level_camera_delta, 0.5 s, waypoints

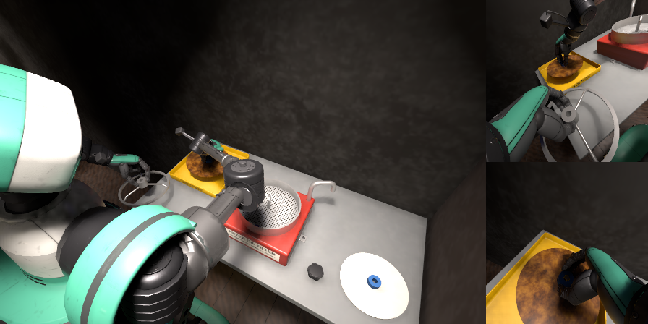R -170 735 801, -24 96 14, 49 0 87, 28, tips 16 26 124, 23 68 125, 7 70 125, -10 43 56, -22 42 51. L -399 695 638, 24 94 -24, -69 -1 -73, 24, tips 16 -29 124, 24 -68 125, 6 -67 125, -10 -43 56, -22 -42 51. Base. Camera 804, -2 69 72, 100 2 0

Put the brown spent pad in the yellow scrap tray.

R504528503500500500486t500512497i500496499m500493498r500500500l501499501 L500499500500500500485t503473490i498515495m500513495r500500500l501501500 B500500500
